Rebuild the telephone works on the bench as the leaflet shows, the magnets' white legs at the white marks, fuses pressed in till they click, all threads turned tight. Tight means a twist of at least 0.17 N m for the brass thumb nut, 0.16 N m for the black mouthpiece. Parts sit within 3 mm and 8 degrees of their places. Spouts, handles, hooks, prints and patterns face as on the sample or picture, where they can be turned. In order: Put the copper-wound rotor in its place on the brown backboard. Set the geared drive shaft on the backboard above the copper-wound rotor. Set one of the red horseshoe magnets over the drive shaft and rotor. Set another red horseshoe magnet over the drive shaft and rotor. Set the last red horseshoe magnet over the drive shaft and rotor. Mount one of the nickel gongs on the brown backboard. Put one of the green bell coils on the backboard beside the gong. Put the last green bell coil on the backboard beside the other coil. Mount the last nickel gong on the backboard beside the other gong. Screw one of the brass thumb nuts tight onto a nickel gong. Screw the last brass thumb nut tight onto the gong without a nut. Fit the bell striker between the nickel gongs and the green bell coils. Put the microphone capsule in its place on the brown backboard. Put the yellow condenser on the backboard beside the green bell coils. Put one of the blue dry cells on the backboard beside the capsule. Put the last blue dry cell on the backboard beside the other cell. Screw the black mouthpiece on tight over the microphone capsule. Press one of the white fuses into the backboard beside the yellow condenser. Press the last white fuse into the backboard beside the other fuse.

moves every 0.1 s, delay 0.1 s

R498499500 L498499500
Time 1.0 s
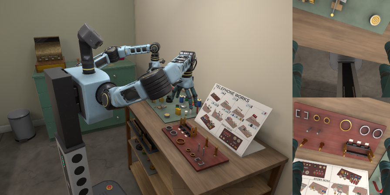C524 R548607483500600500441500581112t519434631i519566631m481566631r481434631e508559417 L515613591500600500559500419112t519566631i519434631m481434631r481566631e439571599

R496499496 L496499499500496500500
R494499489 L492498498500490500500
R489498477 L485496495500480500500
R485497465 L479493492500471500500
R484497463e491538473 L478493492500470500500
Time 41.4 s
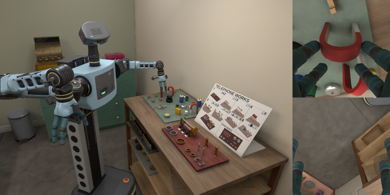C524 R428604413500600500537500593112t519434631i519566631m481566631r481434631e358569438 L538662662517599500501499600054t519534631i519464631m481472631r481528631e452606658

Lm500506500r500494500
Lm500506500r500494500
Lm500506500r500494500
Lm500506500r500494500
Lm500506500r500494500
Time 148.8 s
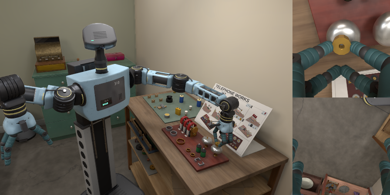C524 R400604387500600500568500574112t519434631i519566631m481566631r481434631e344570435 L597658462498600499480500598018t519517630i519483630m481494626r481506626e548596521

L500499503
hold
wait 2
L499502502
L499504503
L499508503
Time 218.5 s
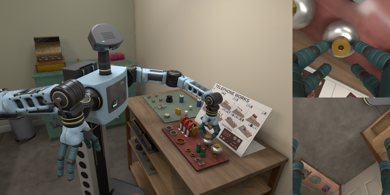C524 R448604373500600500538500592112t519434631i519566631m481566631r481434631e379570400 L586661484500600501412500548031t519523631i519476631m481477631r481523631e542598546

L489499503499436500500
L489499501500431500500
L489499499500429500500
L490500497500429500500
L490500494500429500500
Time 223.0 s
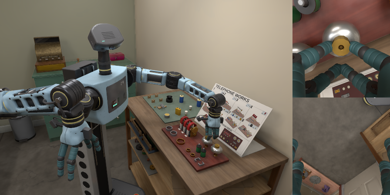C524 R449604373500600500538500592112t519434631i519566631m481566631r481434631e379570400 L589661480500600500510500600017t519516630i519483630m481495630r481505629e541598539

L496499494500546500500
L494499493500557500500
L492499493500563500500
L491499494500566500500
L489499496500566500500
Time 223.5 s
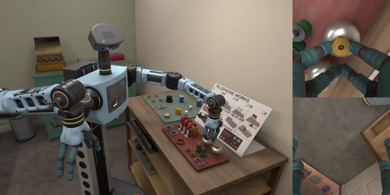C524 R449604373500600500538500592112t519434631i519566631m481566631r481434631e379570400 L587661477500600500576500565017t519516630i519483630m481495630r481505629e541598538

L489499498500566500500
L488499501500566500500
L488499503500566500500
L489499505500566500500
L490499507500566500500
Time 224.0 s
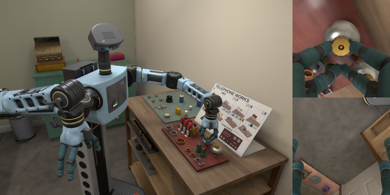C524 R449604373500600500539500592112t519434631i519566631m481566631r481434631e379570400 L583661476500600500595500470017t519516630i519483630m481495630r481505629e541598540

L491499509500566500500
L493499510500566500500
L495499511500566500500
L497499512500566500500
L499499512500567500500
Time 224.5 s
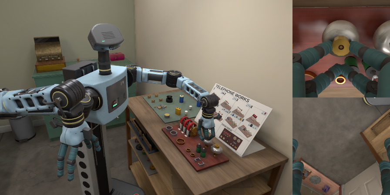C524 R448604373500600500538500592112t519434631i519566631m481566631r481434631e379570400 L580661479500600500525500403017t519516630i519483630m481495630r481505629e542598545

L501499512500567500500
L503499511500566500500
L505499510500565500500
L506499508500557500500
L505499506500547500500
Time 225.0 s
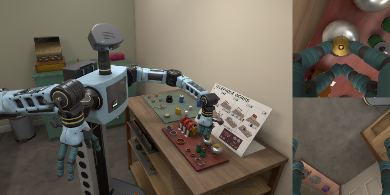C524 R448604373500600500538500592112t519434631i519566631m481566631r481434631e379570400 L581661483500600500432500427017t519516630i519483630m481495630r481505629e542598549

L503499504500529500500
L501499502500514500500t499473486i500541471
hold
hold
hold
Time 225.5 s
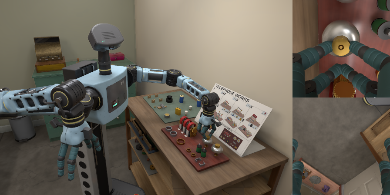C524 R449604373500600500538500592112t519434631i519566631m481566631r481434631e379570400 L582661485500600500412500453017t519516630i519483630m481495630r481505629e542598550

hold
hold
L498499500
hold
hold
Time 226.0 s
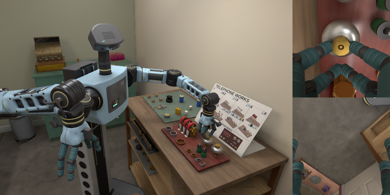C524 R449604373500600500538500592112t519434631i519566631m481566631r481434631e379570400 L582661484500600500412500453017t519516630i519483630m481495630r481505629e542598549

hold
L499499502500503500500
L501499502500513500500
L503499502499523500500
L503499502499521500500
hold
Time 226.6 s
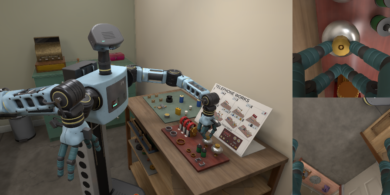C524 R448604373500600500539500592112t519434631i519566631m481566631r481434631e379570400 L583661485500600500407500464017t519516630i519483630m481495630r481505629e542598549

L501499501500504500500
L500499501
hold
Lt500479490i501534480m500529479r500471479
Lt500493497i500513495m500511494r500489494
Lt500501500i500499500m500499500r500501500
Lt500503500i500497500m500497500r500503500
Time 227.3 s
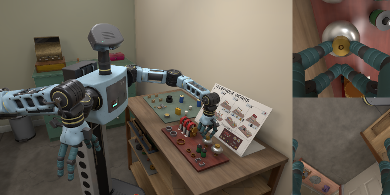C524 R448604373500600500538500592112t519434631i519566631m481566631r481434631e379570400 L583661485500600500403500474018t519517630i519483630m481495630r481505629e542598549

Lt500504500i500495500m500495500r500505500
Lt499508500i500492500m500485500r500514500
Lt499508501m500485501r500514501
Lt499502501i500498500r500512501
Lt500498501r500507501
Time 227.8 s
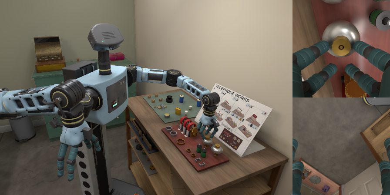C524 R448604373500600500538500592112t519434631i519566631m481566631r481434631e379570400 L583661485500600500403500475034t519525630i519475631m481483630r481516630e542598549

hold
Lm500498500
hold
Lr500501500
hold
L500498501
L500493501
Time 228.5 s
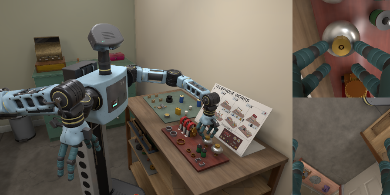C524 R448604373500600500538500592112t519434631i519566631m481566631r481434631e379570400 L583661485500600500403500475032t519523631i519476631m481476631r481523631e542598549

L500486500
L503477496
L506470490
L510469484
L512473480
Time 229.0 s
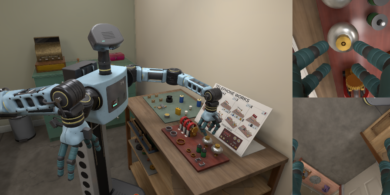C524 R448604373500600500538500592112t519434631i519566631m481566631r481434631e379570400 L585653482500600500403500475031t519523631i519476631m481476631r481523631e542595547

L511485484
L507497489
L503502496
L501502500
hold
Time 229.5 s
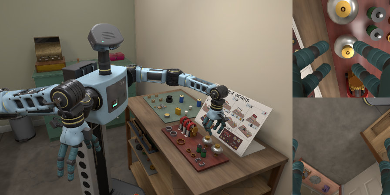C524 R449604373500600500538500592112t519434631i519566631m481566631r481434631e379570400 L589649476500600500403500475031t519523631i519476631m481476631r481523631e541593536

hold
hold
B501499500
B507494500
B515487500
B520482499
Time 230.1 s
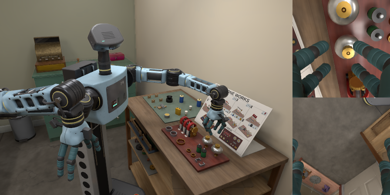C524 R449604373500600500538500592112t519434631i519566631m481566631r481434631e380570399 L589648476500600500403500475031t519523631i519476631m481476631r481523631e541593535

B517485499
hold
hold
hold
hold
